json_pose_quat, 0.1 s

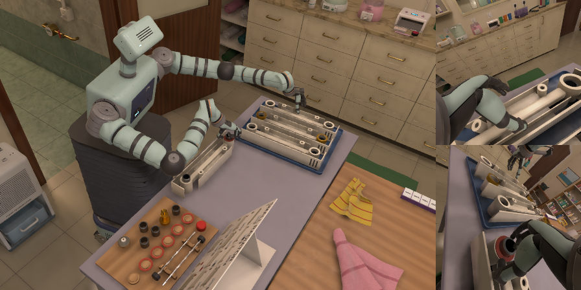R 492 77 899, 0 0 -100, 91 42 0, 31, tips 12 9 91, 13 69 92, 5 36 62. L 747 381 931, 41 -17 -90, -17 -98 11, 66, tips 13 0 104, 18 -79 105, 3 -79 105. Base. Camera 821 -1034 1968, -23 68 -69, 93 36 4
{"right": {"position": [0.492, 0.077, 0.899], "rotation": [0.001, 0.538, 0.843, 0.000], "gripper": 0.031, "thumb": [0.012, 0.009, 0.091], "index": [0.013, 0.069, 0.092], "middle": [0.005, 0.036, 0.062]}, "left": {"position": [0.747, 0.381, 0.931], "rotation": [0.072, 0.972, -0.069, 0.215], "gripper": 0.066, "thumb": [0.013, 0.000, 0.104], "index": [0.018, -0.079, 0.105], "middle": [0.003, -0.079, 0.105]}, "base": [0.000, 0.000, 0.000]}

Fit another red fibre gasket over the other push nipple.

{"right": {"position": [0.492, 0.077, 0.902], "thumb": [0.012, 0.010, 0.091], "index": [0.013, 0.068, 0.092], "middle": [0.005, 0.036, 0.061]}, "left": {"rotation": [0.071, 0.972, -0.069, 0.215], "index": [0.018, -0.078, 0.106], "middle": [0.004, -0.078, 0.105]}}
